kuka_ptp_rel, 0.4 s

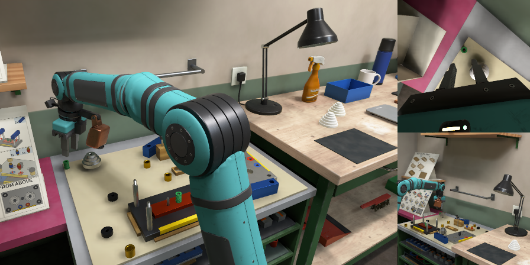R joints 6 17 84 6 70 146, 860 -58 94, 17 8 -98, 45 -89 1, 37. Camera 8 333 601, 56 -69 -45, -77 -64 4

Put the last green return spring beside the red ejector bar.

PTP_REL {A1 -0.36, A2 1.67, A3 -1.57, A4 0.28, A5 -0.53, A6 1.35}
